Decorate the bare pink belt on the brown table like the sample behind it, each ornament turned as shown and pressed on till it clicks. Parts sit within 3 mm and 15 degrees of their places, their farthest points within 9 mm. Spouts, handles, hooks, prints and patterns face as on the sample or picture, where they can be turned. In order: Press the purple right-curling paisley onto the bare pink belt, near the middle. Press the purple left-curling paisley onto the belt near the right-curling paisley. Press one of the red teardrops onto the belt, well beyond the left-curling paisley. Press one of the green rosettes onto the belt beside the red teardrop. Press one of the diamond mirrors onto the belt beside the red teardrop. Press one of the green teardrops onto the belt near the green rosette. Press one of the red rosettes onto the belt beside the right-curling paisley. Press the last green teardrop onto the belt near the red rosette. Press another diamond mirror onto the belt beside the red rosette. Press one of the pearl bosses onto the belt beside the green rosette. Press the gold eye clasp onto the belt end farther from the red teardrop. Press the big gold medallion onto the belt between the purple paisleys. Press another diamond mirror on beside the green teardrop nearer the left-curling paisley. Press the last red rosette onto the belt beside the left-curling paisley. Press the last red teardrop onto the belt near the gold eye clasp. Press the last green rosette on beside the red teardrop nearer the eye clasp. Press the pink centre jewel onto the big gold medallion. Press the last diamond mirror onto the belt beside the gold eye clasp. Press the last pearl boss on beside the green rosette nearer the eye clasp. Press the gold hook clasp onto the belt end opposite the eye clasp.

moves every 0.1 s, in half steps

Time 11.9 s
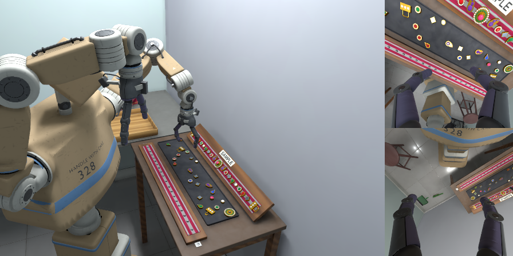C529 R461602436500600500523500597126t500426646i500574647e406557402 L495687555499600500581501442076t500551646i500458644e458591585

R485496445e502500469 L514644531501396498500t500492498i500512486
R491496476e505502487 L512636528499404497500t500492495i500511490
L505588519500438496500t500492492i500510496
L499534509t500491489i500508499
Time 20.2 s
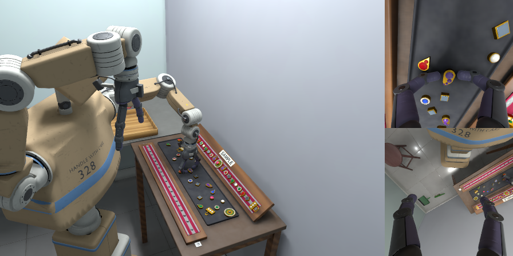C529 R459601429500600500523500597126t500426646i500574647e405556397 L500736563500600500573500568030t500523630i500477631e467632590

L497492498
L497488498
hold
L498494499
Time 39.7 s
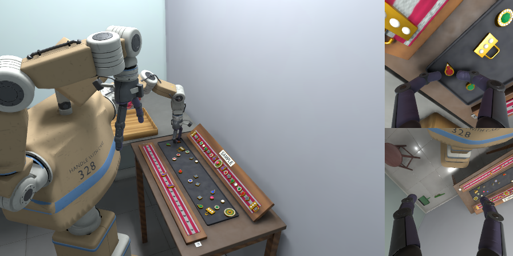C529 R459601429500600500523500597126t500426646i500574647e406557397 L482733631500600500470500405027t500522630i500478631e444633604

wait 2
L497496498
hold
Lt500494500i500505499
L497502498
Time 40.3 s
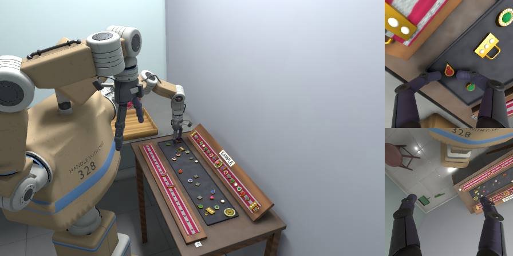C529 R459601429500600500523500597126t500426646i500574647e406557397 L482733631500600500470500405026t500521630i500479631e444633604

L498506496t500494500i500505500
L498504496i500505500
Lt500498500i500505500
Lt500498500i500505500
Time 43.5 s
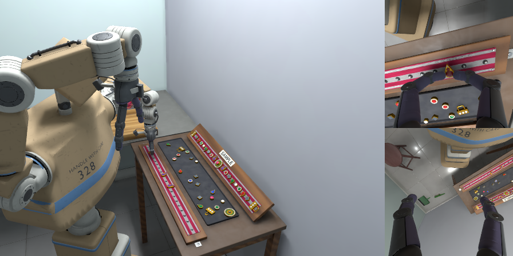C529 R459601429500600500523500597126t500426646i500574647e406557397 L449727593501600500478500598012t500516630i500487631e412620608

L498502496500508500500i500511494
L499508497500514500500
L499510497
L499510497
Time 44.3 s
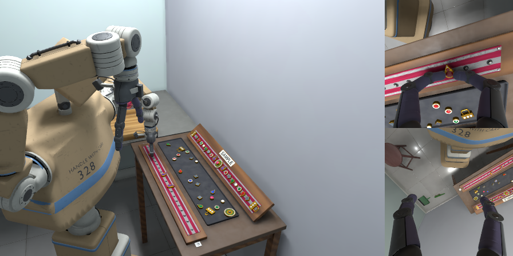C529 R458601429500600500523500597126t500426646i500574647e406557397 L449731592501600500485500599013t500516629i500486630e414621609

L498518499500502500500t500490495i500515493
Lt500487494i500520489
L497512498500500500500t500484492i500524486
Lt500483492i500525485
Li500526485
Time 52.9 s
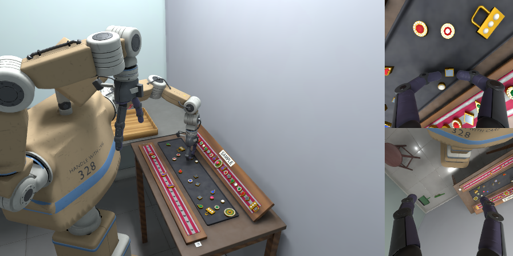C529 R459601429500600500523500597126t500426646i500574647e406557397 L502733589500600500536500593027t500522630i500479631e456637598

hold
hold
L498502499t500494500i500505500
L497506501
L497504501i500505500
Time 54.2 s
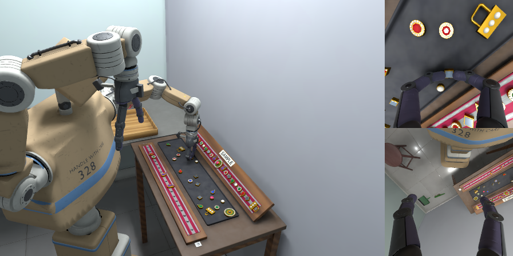C529 R459601429500600500523500597126t500426646i500574647e406557397 L502734589500600500537500593012t500515630i500487631e456637598

L497474498t500489493i500518489
L485466498t500490494i500517490
L470462504i500516491
L438468511t500491494i500515491
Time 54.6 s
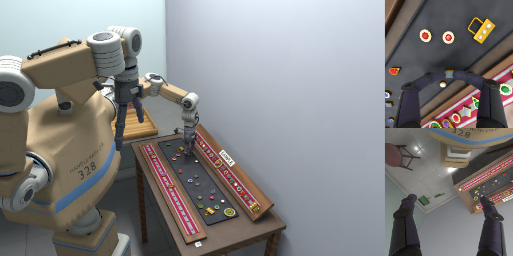C529 R459601429500600500523500597126t500426646i500574647e406557397 L498728590501600500536500593011t500515630i500487631e452634600

L407476518t500491495i500514492
L379486522500502500500t500492495
L368492525e394464531
L365496526499502502500i500513493e389468524
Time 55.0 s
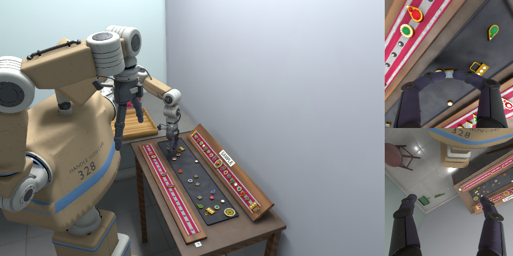C529 R458601429500600500523500597126t500426646i500574647e406557397 L474726595501600501537499593011t500515630i500487631e433627607

L366498524499502502500
L374500522i500512493
L390500519t500493496
L420502514
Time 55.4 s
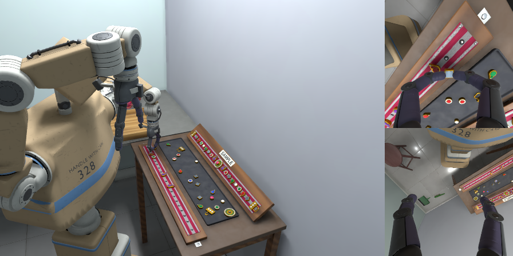C529 R458601429500600500523500597126t500426646i500574647e406557397 L450726600500600500538499592011t500515630i500487631e412620608

L452504507
L479504504
hold
L498500499
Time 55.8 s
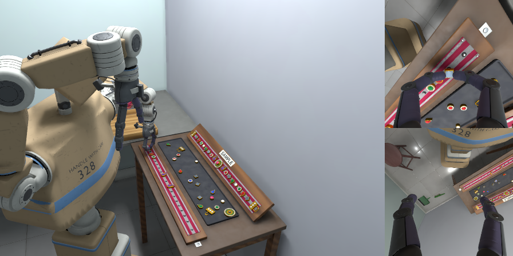C529 R459601429500600500523500597126t500426646i500574647e406557397 L446727600500600500538500592011t500515631i500487631e408618608

L497498498500502500500
hold
L498496499
hold
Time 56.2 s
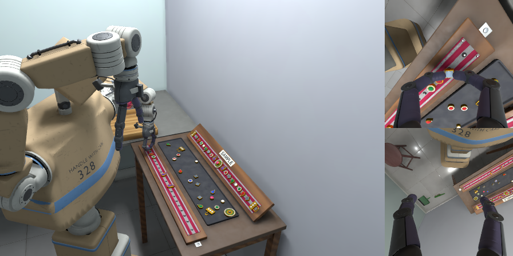C529 R459601429500600500523500597126t500426646i500574647e406557397 L446727600500600500539500592011t500515631i500487631e408618608

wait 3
L499498497
hold
hold
L498496499
L498498499
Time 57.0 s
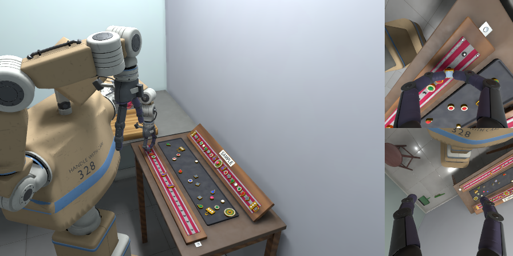C529 R459601429500600500523500597126t500426646i500574647e406557397 L446727600500600500539500592011t500515631i500487631e408618608

L498504499
L497508498
L498510499
L498508499
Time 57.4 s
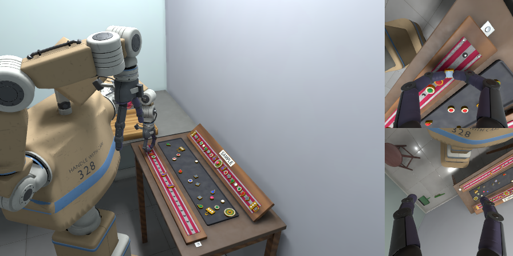C529 R459601429500600500523500597126t500426646i500574647e406557397 L446729600500600500539500592011t500515631i500487631e409619608

L498508499
L498510499
L498516499
L498516499t500492496i500514493
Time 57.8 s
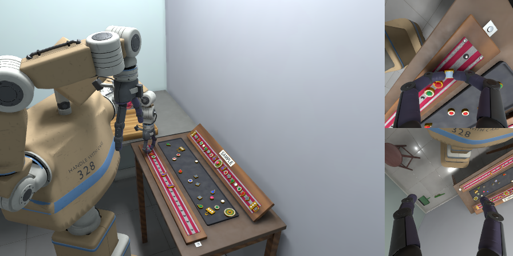C529 R458601429500600500523500597126t500426646i500574647e406557397 L446731600500600500539500592012t500515630i500487630e410620608

L498514499t500489495i500517492
Lt500485492i500524486
Lt500483491i500525485
hold
L498508499t500491496i500514493
L498498499t500501500i500501500
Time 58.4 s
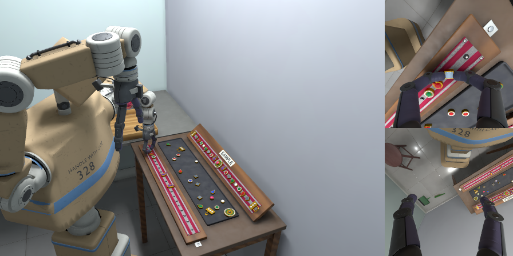C529 R458601429500600500523500597126t500426646i500574647e406557397 L446731600500600500539499592012t500515628i500486629e410620608

L498490499t500502500i500498500e491502499
L498486499t500505500i500496500
L502480504i500495500
L510476510500504500500i500495500
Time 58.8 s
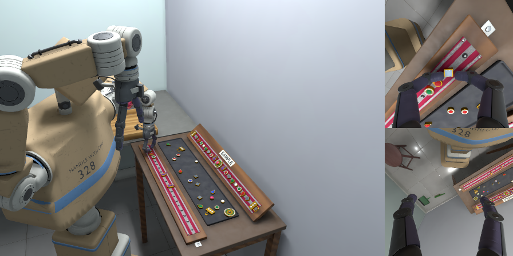C529 R459601429500600500523500597126t500426646i500574647e406557397 L446729601500600500539500592019t500519629i500483629e409620608

L529478533500510500500t500502501i500496501
L557484561500518500500i500497501
L576492581500524500500
L580502585500526500500t500501501
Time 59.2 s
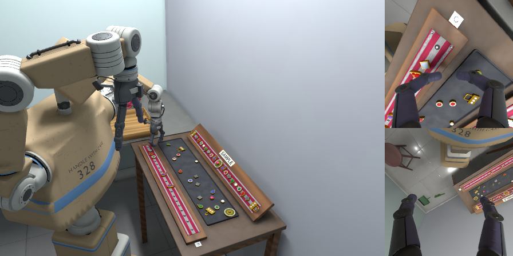C529 R459601429500600500523500597126t500426646i500574647e406557397 L457727612500600500550500587025t500521630i500479630e416621609

L566512570503520499500
L543520546503514499500
L522522522503508499500
L511522504
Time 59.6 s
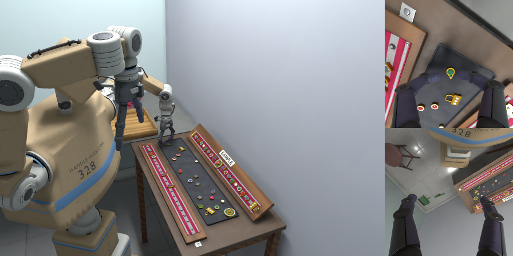C529 R459601429500600500523500597126t500426646i500574647e406557397 L467731623500600500559500581026t500522630i500479630e428625608

L505514496
L502504497
hold
hold
hold
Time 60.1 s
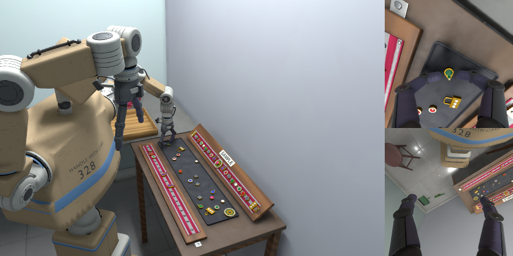C529 R459601429500600500523500597126t500426646i500574647e406557397 L469733623500600500559500581026t500522630i500479630e429626608

hold
L498502499t500494500i500504501
L498508499
Li500505501
Lt500497500i500505500
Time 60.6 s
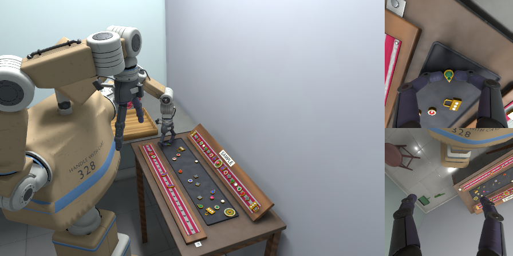C529 R459601429500600500523500597126t500426646i500574647e406557397 L469735623500600500559500581017t500517630i500483631e430627608

L497496498t500498500i500506500
Lt500498500
Lt500499498i500505497
L499496497i500505496
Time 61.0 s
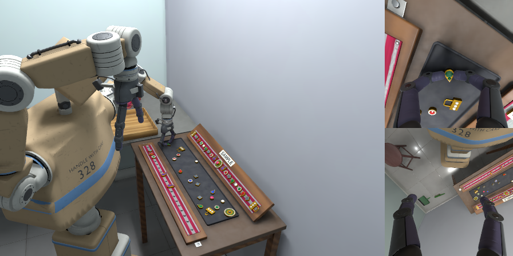C529 R459601429500600500523500597126t500426646i500574647e406557397 L468734623500600500559500581014t500516631i500486632e430627608

L499486497t500496497i500507496
L498472496
L495462493500508500500t500494498
L494460483500520500500i500507497
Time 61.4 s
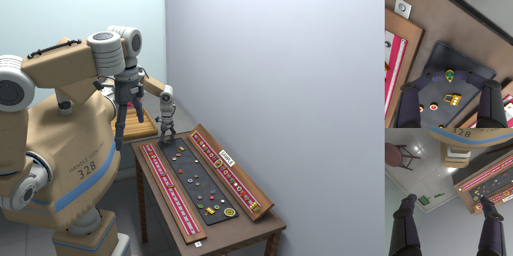C529 R459601429500600500523500597126t500426646i500574647e406557397 L468730622500600501561500580013t500516630i500486631e428625608

L491468463500544500500t500494497i500509496e475492504
L486476444500566500500i500510495
L484486428499584502500t500493496i500511494
L482494420499594502500i500512494
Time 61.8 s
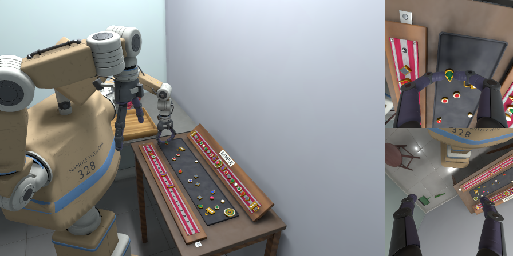C529 R459601429500600500523500597126t500426646i500574647e406557397 L466726612500600501588500547013t500516630i500486631e423623609

L481496417500596500500t500492495
L480496415500598500500t500491495i500513493
L482498416499598502500i500514492e506502501
L482498416499600502500i500515491e514510499
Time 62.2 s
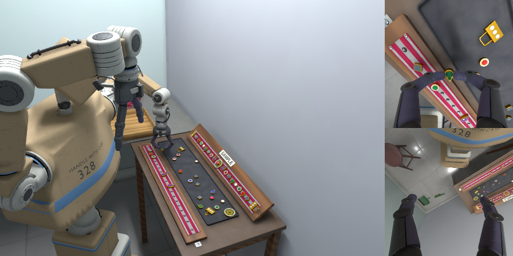C529 R459601429500600500523500597126t500426646i500574647e406557397 L463725597500600501599500488013t500516630i500486631e423622609

L481498417499598502500t500490494e522512499
L481498417499596502500e526514499
L483498421498590499500
L485500434498578499500i500515492
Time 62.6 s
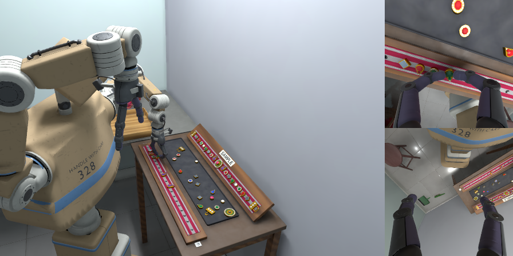C529 R459601429500600500523500597126t500426646i500574647e406557397 L460726580500600501568501427013t500516630i500486631e428624608

L488502454500556500500t500491495i500514492
L493504473499532502500
L496504486499514502500
L498502496
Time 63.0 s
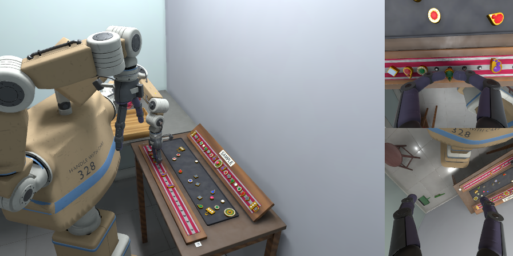C529 R459601429500600500523500597126t500426646i500574647e406557397 L458727571500600500538500407013t500516630i500486631e432627607

hold
hold
hold
L499502497500504500500
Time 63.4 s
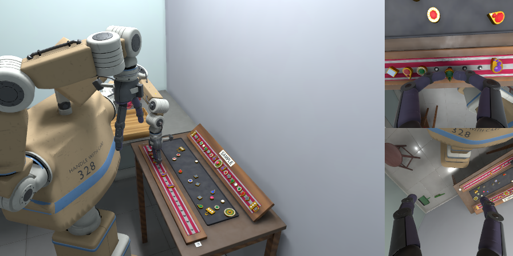C529 R459601429500600500523500597126t500426646i500574647e406557397 L458727572500600500538500407013t500516630i500486631e432627607

L499508497500506500500i500513493
L499512497
L499510497
L498508499
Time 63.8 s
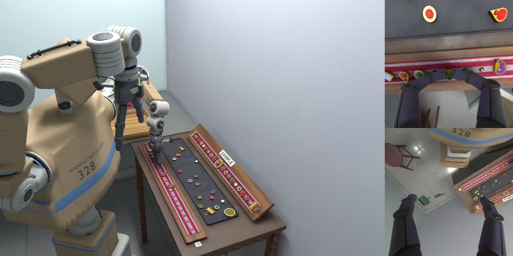C529 R459601429500600500523500597126t500426646i500574647e406557397 L458730571499600500535500406013t500516630i500486631e434628607

L498508499
L497512498
L497520498
L497520501500502500500t500490495i500517491
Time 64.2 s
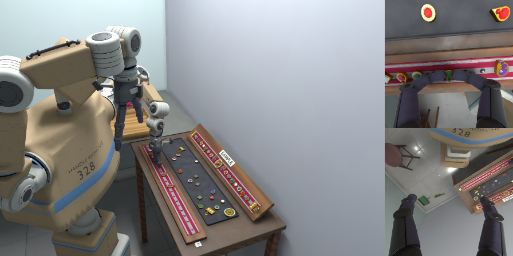C529 R458601429500600500523500597126t500426646i500574647e406557397 L458731571500600500535500406014t500515628i500485629e434628607

Lt500487493i500523488
Lt500484492i500526485
Li500527485
L497512501t500488494i500521489
L497504501t500496498i500508497
L498494499t500501500i500500501
L498488499t500503500i500497500
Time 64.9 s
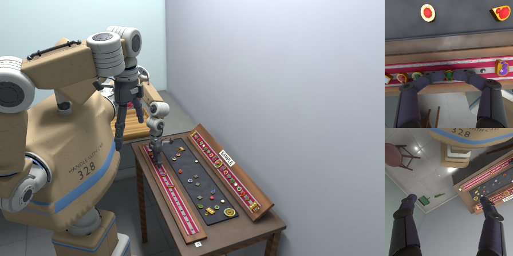C529 R459601429500600500523500597126t500426646i500574647e406557397 L458731571500600500535500406014t500516628i500485629e434628607

L501482498t500505500i500494500
L505478503500504500500t500506501i500493501
L519476511500508500500
L544480532501518498500t500503501
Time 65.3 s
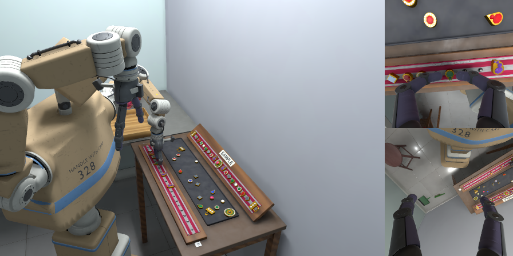C529 R459601429500600500523500597126t500426646i500574647e406557397 L460728572500600500532500405026t500522629i500479630e433627607

L567486548501528498500i500498501
L580496558500534500500t500501501
L579506555500534500500
L558518540503524499500
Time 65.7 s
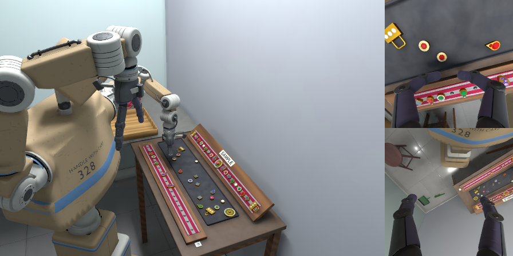C529 R459601429500600500523500597126t500426646i500574647e406557397 L474727582500600499514499401029t500523630i500478631e437628606

L534524524503516499500
L508524509
L492518502
L489508498
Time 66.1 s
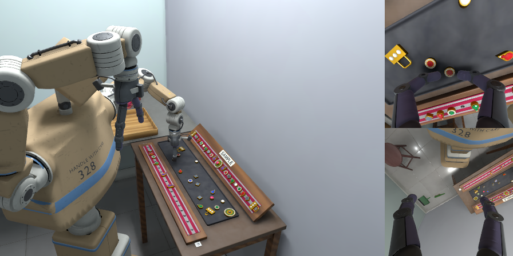C529 R459601429500600500523500597126t500426646i500574647e406557397 L480733587500600500504500400029t500523630i500478631e440631605

L494502499
hold
hold
L498502496t500494500i500505500
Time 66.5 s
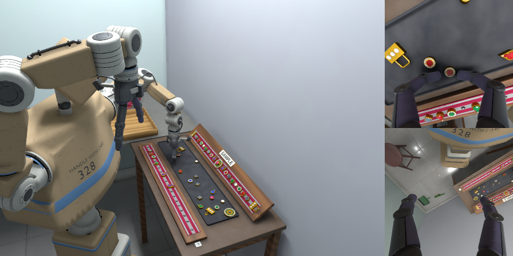C529 R459601429500600500523500597126t500426646i500574647e406557397 L479733587500600500504500400029t500523630i500478631e440631605

L498506496
Li500505500
L498500499t500497500i500505500
Li500505500
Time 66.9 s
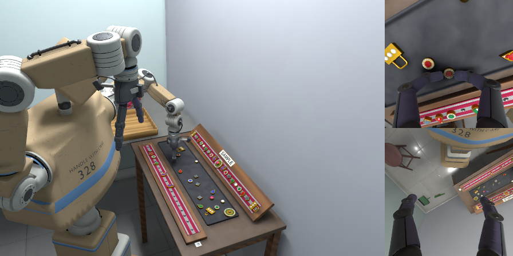C529 R459601429500600500523500597126t500426646i500574647e406557397 L479735587500600500504500400018t500517630i500483631e441631605

Lt500498500
Lt500499498i500505497
L498496499
L498486499t500497498i500506497
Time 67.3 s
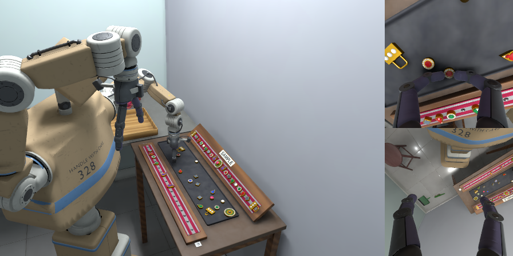C529 R459601429500600500523500597126t500426646i500574647e406557397 L479734587500600500504500400016t500518630i500485630e441631605

L498472496i500506498
L498462487500504500500t500495499
L497460473500510500500t500495498i500507497
L498466443500522500500t500494497i500509496
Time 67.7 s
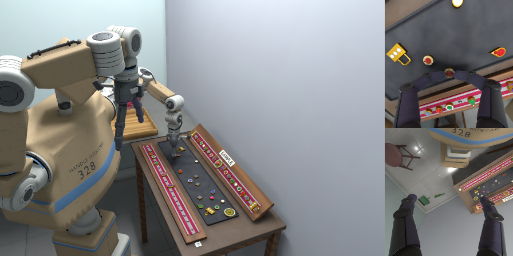C529 R459601429500600500523500597126t500426646i500574647e406557397 L479729585500600500502500400016t500517630i500485631e439630606

L498476411500532500500i500510495
L500488389500540500500t500493497i500511495
L499494374500546500500t500492496i500512494
L499496370500548500500e593532447
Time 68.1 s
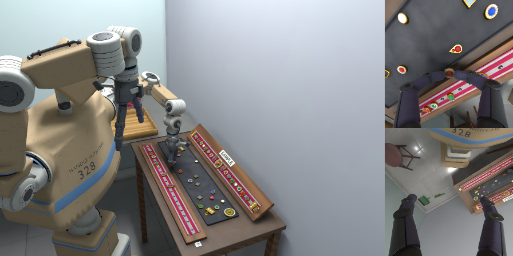C529 R459601429500600500523500597126t500426646i500574647e406557397 L479725563500600500474500403015t500517630i500485631e450635601

L498498367499548502500t500491495i500513493e605520431
L498496367499548502500i500514492e613500413
L498498372500548500500t500490494i500515492e610486397
L497498381500546500500i500516491e599474389
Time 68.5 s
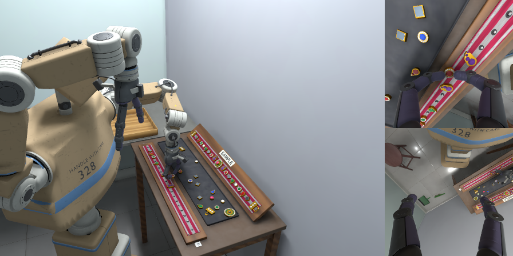C529 R459601429500600500523500597126t500426646i500574647e406557397 L479726536500600500443500418015t500517630i500485631e472636584

L497498394500540500500e578474393
L496500426500528500500i500515492e548484424
L497504457498516499500e522498457
L498504480
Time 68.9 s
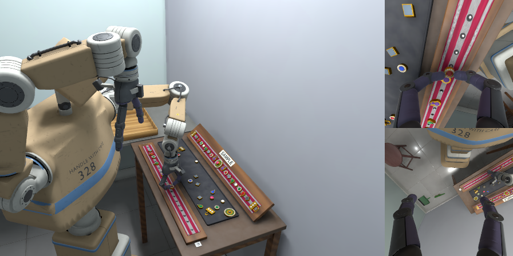C529 R459601429500600500523500597126t500426646i500574647e406557397 L479726520501600501427501432015t500517630i500485631e484633567

L497502494499502502500i500514492
L498500499
hold
hold
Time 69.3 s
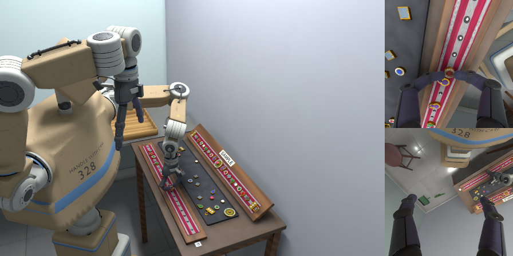C529 R459601429500600500523500597126t500426646i500574647e406557397 L479727520500600500426500433015t500517630i500485631e484633566

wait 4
L496498500
hold
hold
Lt500491495i500514493
L498498499500498500500
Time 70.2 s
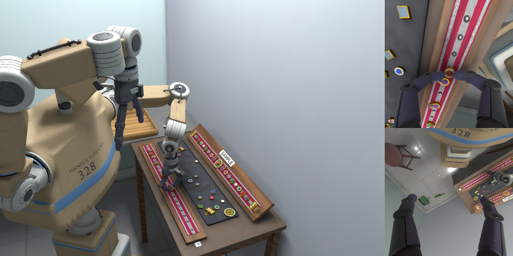C529 R459601429500600500523500597126t500426646i500574647e406557397 L479727520500600500426500433015t500517631i500485631e484633566

L498502499500488500500
L497506498500480500500
L497508498500484500500
L498508499
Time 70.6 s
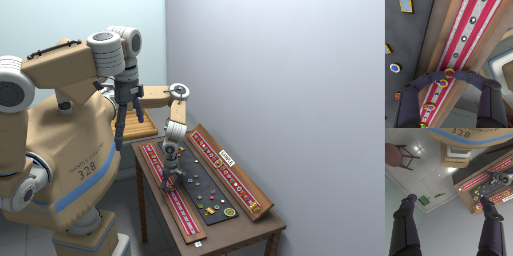C529 R459601429500600500523500597126t500426646i500574647e406557397 L479729520499600500433500425015t500517631i500485631e484635566

L498508499t500492495i500512493
L498510499
L497514498
L497518498t500492496i500512494
